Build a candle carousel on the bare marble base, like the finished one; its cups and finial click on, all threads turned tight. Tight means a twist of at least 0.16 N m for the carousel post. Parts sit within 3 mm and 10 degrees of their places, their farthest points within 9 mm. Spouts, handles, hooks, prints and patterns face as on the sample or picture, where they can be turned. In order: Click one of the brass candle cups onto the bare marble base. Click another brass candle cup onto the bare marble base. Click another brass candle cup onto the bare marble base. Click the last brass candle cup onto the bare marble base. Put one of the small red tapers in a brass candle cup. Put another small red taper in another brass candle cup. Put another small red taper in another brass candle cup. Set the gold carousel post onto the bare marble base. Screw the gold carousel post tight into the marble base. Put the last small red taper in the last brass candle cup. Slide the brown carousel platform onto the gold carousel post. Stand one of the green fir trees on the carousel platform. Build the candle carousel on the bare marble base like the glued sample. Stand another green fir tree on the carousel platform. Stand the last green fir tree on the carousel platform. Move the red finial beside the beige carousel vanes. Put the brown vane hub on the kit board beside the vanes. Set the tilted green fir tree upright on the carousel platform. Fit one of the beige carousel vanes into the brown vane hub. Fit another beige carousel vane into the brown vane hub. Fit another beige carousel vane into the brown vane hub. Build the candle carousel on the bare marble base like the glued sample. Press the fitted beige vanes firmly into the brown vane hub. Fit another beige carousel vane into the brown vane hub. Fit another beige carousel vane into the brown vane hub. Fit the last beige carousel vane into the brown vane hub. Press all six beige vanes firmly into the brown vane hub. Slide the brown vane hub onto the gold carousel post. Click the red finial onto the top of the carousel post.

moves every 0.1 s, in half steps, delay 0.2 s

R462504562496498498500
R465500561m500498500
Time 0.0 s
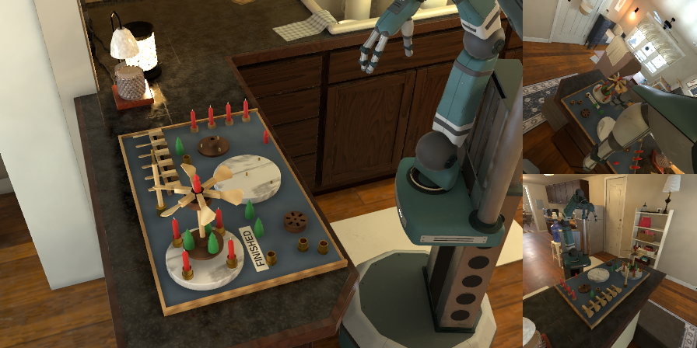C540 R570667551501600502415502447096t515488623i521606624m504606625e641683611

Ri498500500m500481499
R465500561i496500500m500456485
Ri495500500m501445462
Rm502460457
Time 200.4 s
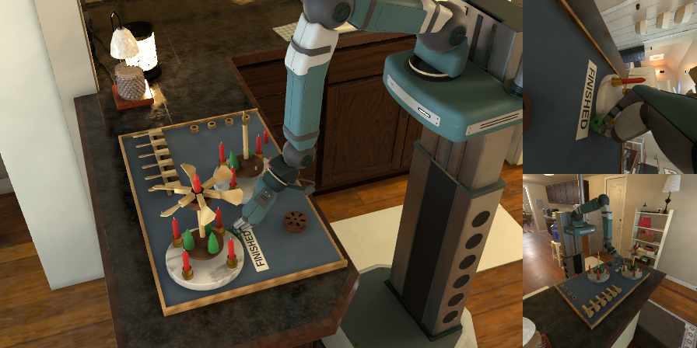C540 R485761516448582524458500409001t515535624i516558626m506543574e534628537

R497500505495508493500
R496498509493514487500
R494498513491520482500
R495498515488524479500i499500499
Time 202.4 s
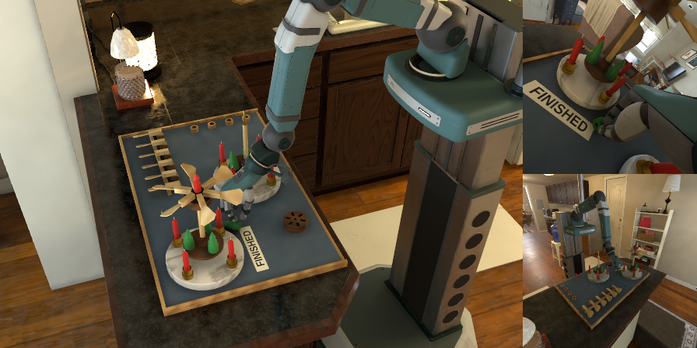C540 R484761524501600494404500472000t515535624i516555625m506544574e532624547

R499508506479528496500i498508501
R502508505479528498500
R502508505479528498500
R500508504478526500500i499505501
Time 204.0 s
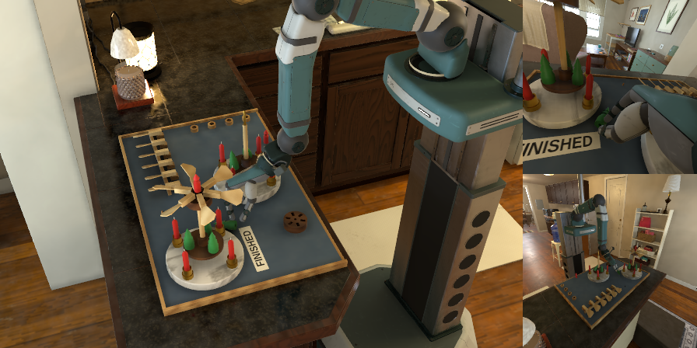C540 R484761525489588454403500523002t515535624i515561626m506544574e528629549

Ri500499499
hold
R498502499i500499500
hold
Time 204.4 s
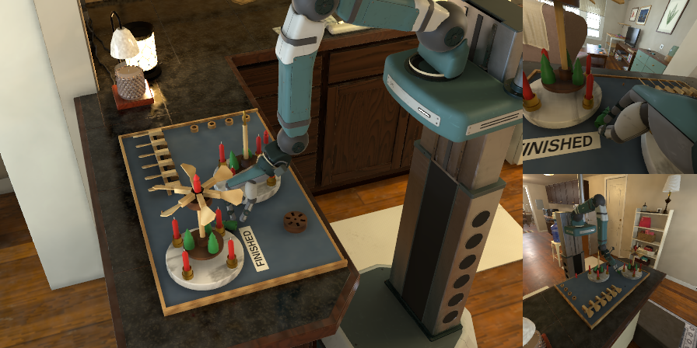C540 R484762525489588454403500523001t515535624i516559625m506544574e528629549

hold
R500496500
R498490499502498501500t500498500i499503500
R496486498506494501500
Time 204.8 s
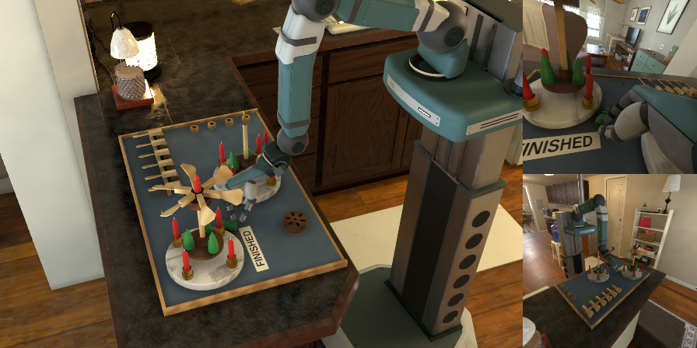C540 R484762525489588454403500523000t515535624i516558626m506544574e528629549

R495484497512488499500t500496500i500504500
R490486497518482500500
R487492498521478502500t500495500i500505500
R487496498521478502500
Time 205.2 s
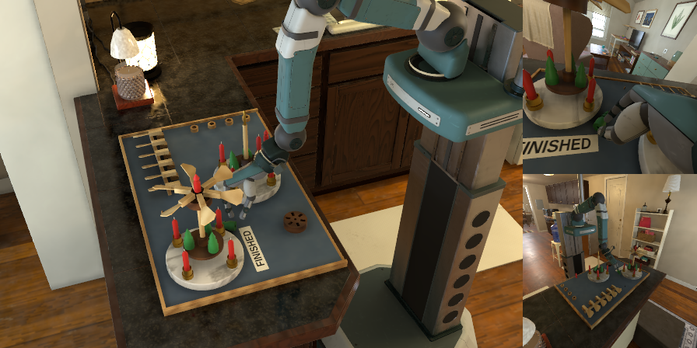C540 R483759525492591459401499517005t515532624i516561626m506544574e529626549

R486494497521476502500t500496500i499505500
R487494496522476500500t500496500
R488496496522474500500t500495500i500505500
R487496498521474502500t500496500
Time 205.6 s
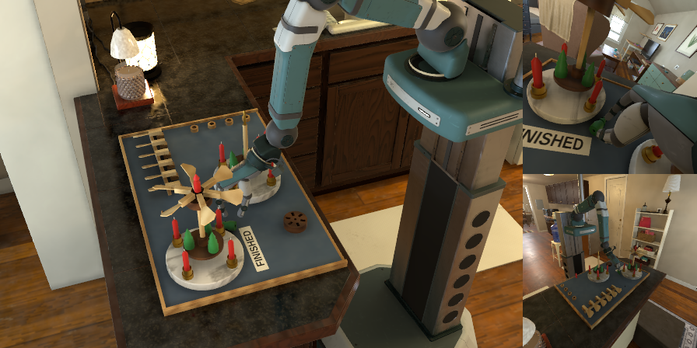C540 R481758525496596474400496499012t515528624i515566626m506544574e531624549

R486496497521474502500t500496500i500504500
R486496497521474502500t500496500i499504500
R487498498520474501500t500495500i499505500
R490502497518478500500i500504500
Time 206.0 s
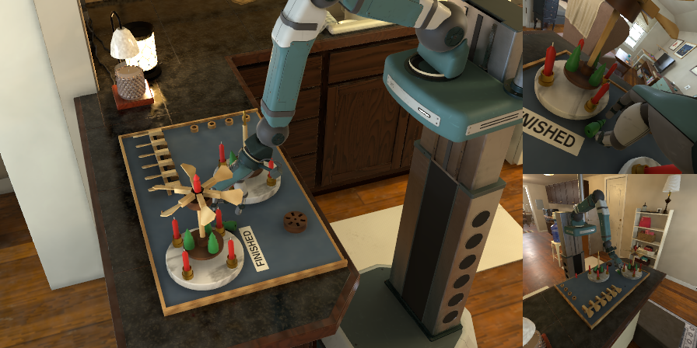C540 R478757525499599490402497479019t515523624i515571626m506544574e531622549

R492508498513484500500i500502500
R496510500507490499500
R498508499
hold
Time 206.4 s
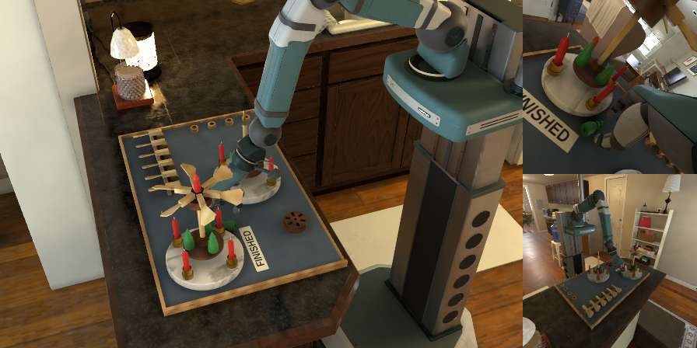C540 R476758525500600501406500465025t515519624i515575626m506544574e531623548

R502502501
hold
hold
hold
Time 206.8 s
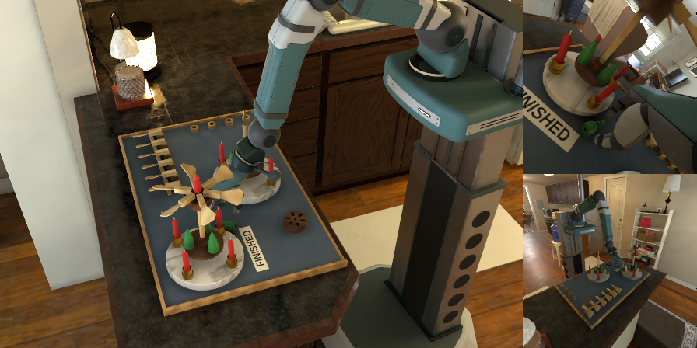C540 R476759525500600502407501464025t515519624i515575626m506544574e531624548

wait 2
R500504500
R498508499
R498516499
R499520502497502501500
R499522502
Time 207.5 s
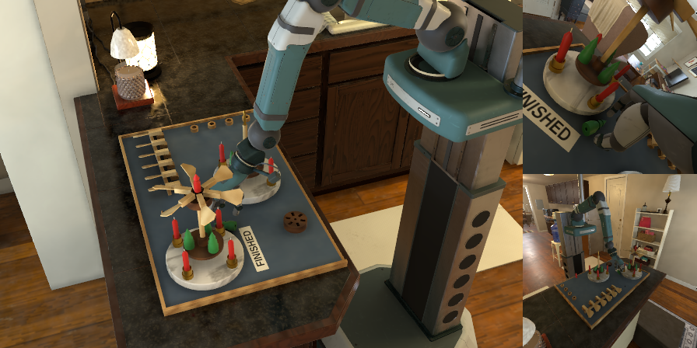C540 R476760525500600502407501464025t515519624i515575626m506544574e531624548

R497520501497502501500
R498514499
R500510500t500502500i500498500
R503504504t501506499i501494499m500500499
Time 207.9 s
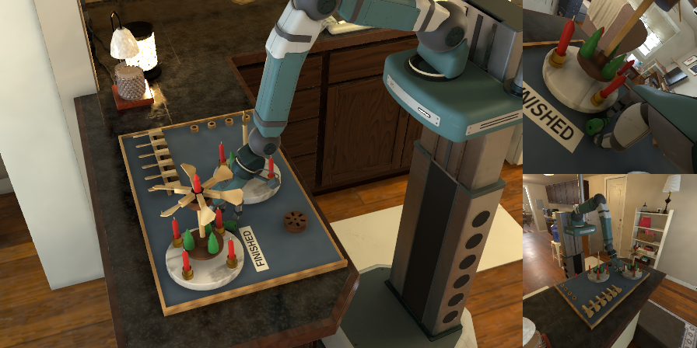C540 R476765525500600500406500466025t515519624i515575626m506544574e529628548

R504500504500502500500t500504500i500496500m499500500
R506498505t500503500i500496500m500500499
R506500505t500502500i500497500m500500501
R506500505m501500500
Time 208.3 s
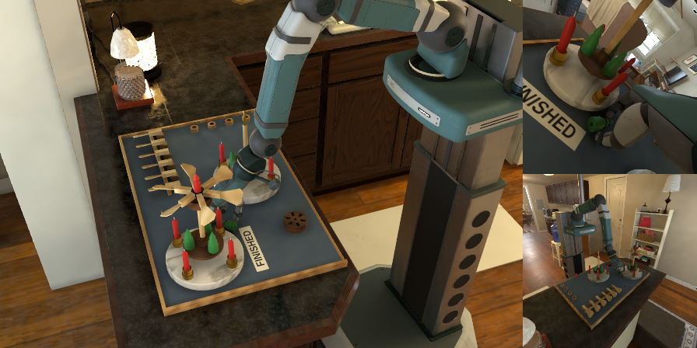C540 R476765525500600500406500466019t515523624i515571625m506543574e529629548

R505500507t500505499i500495499m500500498
R505500507t500503500i500497500m500501500
R506500505t500503500i500496500m500500501
R506500505t500502501
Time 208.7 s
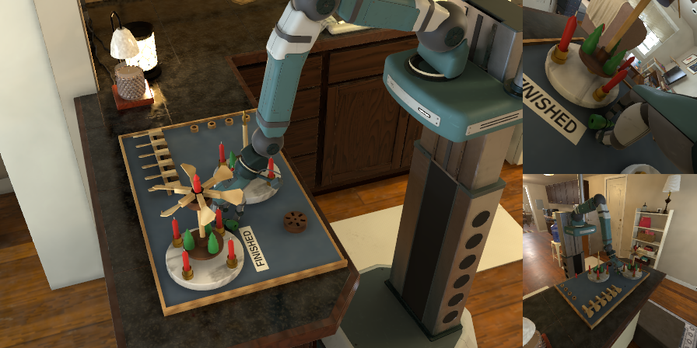C540 R478765526500600500406500466014t515526624i516567625m506543573e529629548

R504500504t500503500
R503500504t500501500
Rt500504499i500494499m500500498
Rt500501500i500499500m499500500
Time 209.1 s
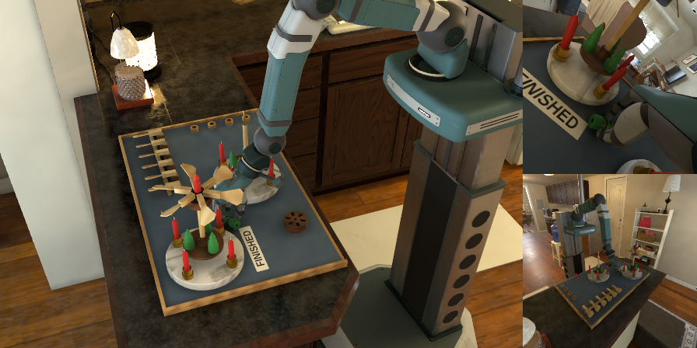C540 R479765527500600500406500467010t515529624i516564625m507543574e529628548

Rt500505499i500496499m500500498
Rt500505499m500500497
Rt500506499i500495499
Ri501495499m500500497
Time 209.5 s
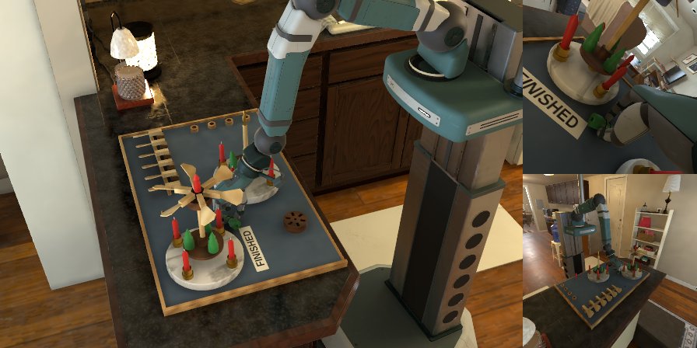C540 R479765527500600500406500467007t515531624i515562625m506543573e529628548

Rm500500497
Ri501495499m500500497
Rt501506499m500500497
Rm500500497
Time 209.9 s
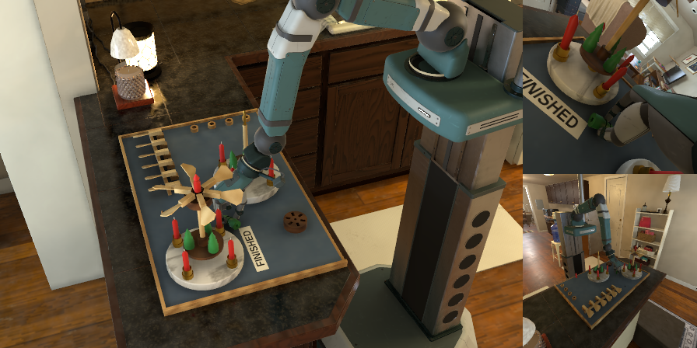C540 R479765527500600500406500467006t515531624i516561625m507544569e529628548

hold
hold
Ri500494498m500501499
hold
hold
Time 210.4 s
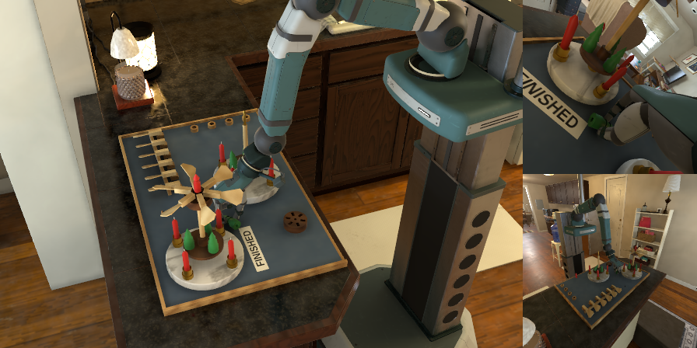C540 R479765527500600500406500467006t515532624i516561625m507544565e529628548

R500496500t500508498i501492498m500500499
R500488500
R502482501503496504500t501509498m500500499
R504478500504490509500i501491497m500501499
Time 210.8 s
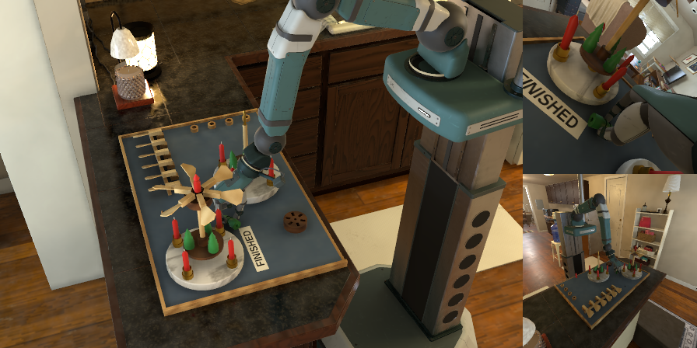C540 R479765527500600500406500467006t515532624i515561625m507545565e529628548

R506484501508482515500
R506492501512478520500
R506496501514476521500
R509496500514476521500
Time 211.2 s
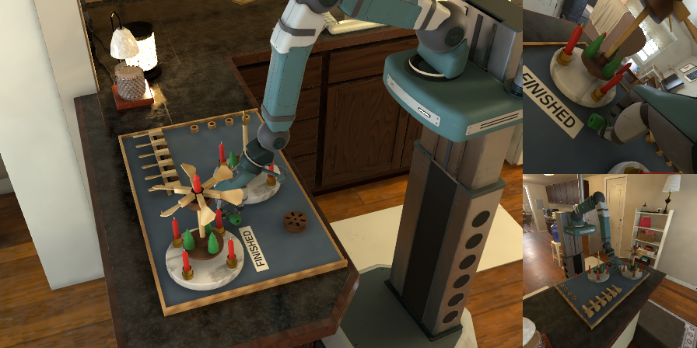C540 R479761528493600504409495460006t515532624i516560625m507545563e530625548

R509496500513476522500
R509498500515478523500
R509498500515478523500
R509498500515478523500
